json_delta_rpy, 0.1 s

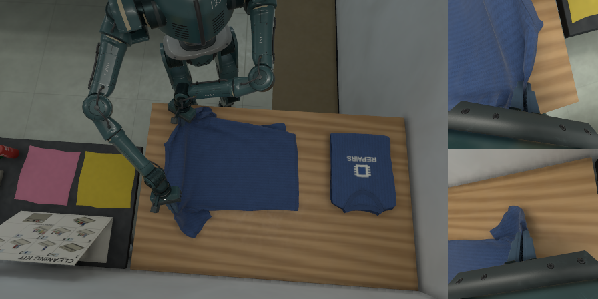R 671 -280 883, 58 6 -81, -9 -98 -15, 3. L 311 -167 877, 20 -24 -95, -74 -67 1, 4. Base. Camera 728 -71 2018, -21 5 -98, 26 96 -1

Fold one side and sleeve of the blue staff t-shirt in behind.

{"right": {"position": {"x": -0.4, "y": -2.2, "z": -6.7}, "rotation": {"roll": -1.0, "pitch": 0.0, "yaw": 0.3}, "grip": 0.00}, "left": {"position": {"x": -0.4, "y": -1.1, "z": -6.9}, "rotation": {"roll": 0.5, "pitch": 0.2, "yaw": 0.2}, "grip": 0.00}}
